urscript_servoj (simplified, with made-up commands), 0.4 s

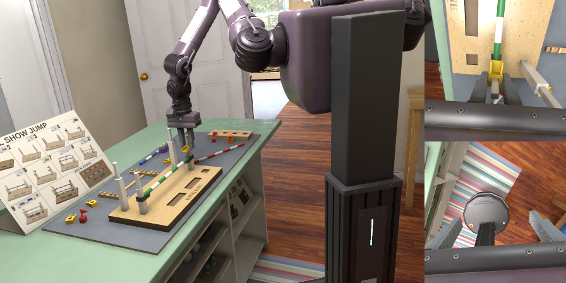R joints 122 36 -106 113 -84 25 165, 420 -136 1099, 0 0 -100, 0 -100 0, 110. L joints 129 3 127 130 38 9 113, 269 432 947, 1 0 -100, 55 83 0, 22. Torso joints 765. Base. Camera -910 471 1379, 93 -10 -34, -15 -98 -11
right: servoj([2.1287, 0.6300, -1.8491, 1.9754, -1.4578, 0.4328, 2.8771])
right: rq_move(0)
left: servoj([2.2450, 0.0442, 2.2176, 2.2691, 0.6691, 0.1627, 1.9691])
left: rq_move(203)
set_torso([0.765])
set_base([0.000, 0.000, 0.0000])

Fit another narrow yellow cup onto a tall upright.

right: servoj([2.1287, 0.6310, -1.8491, 1.9763, -1.4577, 0.4325, 2.8772])
left: servoj([2.2569, 0.0352, 2.2084, 2.2743, 0.6724, 0.1756, 1.9677])
left: rq_move(175)
